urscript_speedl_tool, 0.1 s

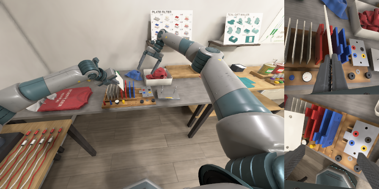R 28 353 699, -44 89 -11, 85 46 28, 120. L -180 386 570, 24 71 66, 88 -44 16, 3. Base. Head -18 41. Camera 612, 0 66 75, 100 0 0

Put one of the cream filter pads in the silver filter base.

speedl(in_tool([0.000, 0.000, 0.000, 0.00, 0.00, 0.00]), a=5) # right
rq_move(16) # right
speedl(in_tool([-0.082, 0.211, 0.138, -0.72, 0.17, -0.59]), a=5) # left
rq_move(255) # left
set_base([0.000, 0.000, 0.00])
set_head([0.00, 0.00])
